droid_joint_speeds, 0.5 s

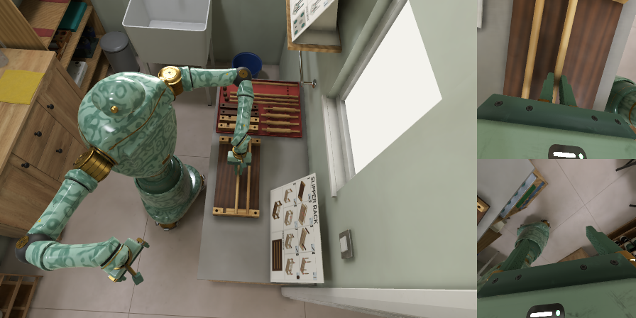R joints 140 76 -108 106 159 -139 84, 403 -423 310, 0 0 -100, 0 -100 0, 110. L joints 98 44 -110 108 97 -59 20, 490 138 53, 16 -31 -94, -89 -46 0, 12. Torso joints 301. Base. Camera 718 -326 1297, -19 38 -90, 86 51 3

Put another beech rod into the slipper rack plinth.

[0.00, 0.00, 0.00, 0.00, 0.00, 0.00, 0.01, 0.00, -0.07, 0.03, 0.01, -0.01, -0.07, 0.08, -0.04, 1.00, 0.000, 0.000, 0.000, 0.000]
